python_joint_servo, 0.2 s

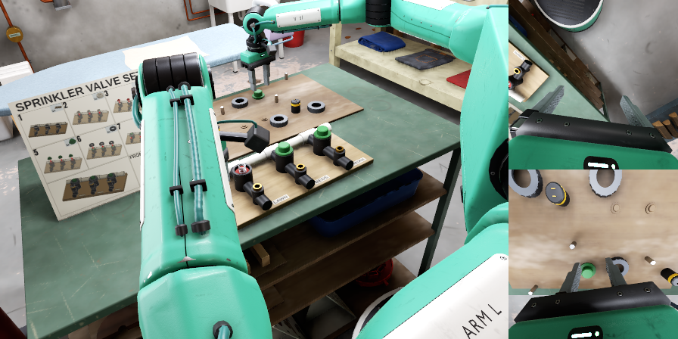R joints 91 49 -97 61 -86 84 -139, 719 -478 81, 1 0 -100, 48 87 1, 48. L joints 103 59 -86 115 103 -101 58, 500 285 240, 0 0 -100, 0 100 0, 110. Torso joints 515. Base. Camera 255 620 629, 34 -72 -61, -93 -37 -8
right.servo_j([1.585, 0.848, -1.697, 1.063, -1.505, 1.464, -2.424])
right.gripper.move(0.048)
left.servo_j([1.800, 1.030, -1.501, 2.016, 1.793, -1.757, 1.011])
left.gripper.move(0.110)
torso.move(0.515)
base.move(0.000, 0.000, 0.000)

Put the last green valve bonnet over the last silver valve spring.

right.servo_j([1.566, 0.796, -1.689, 0.887, -1.502, 1.460, -2.532])
